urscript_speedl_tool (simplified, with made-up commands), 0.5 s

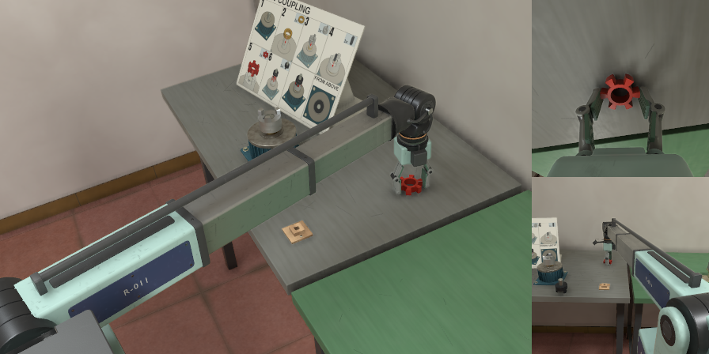R 231 960 1126, 0 100 0, 98 0 21, 58. Base. Camera 975, -8 62 78, 99 13 0

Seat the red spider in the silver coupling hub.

speedl(in_tool([0.003, -0.005, -0.048, 0.00, 0.00, 0.00]), a=5)
rq_move(129)
set_base([0.000, 0.000, 0.000])
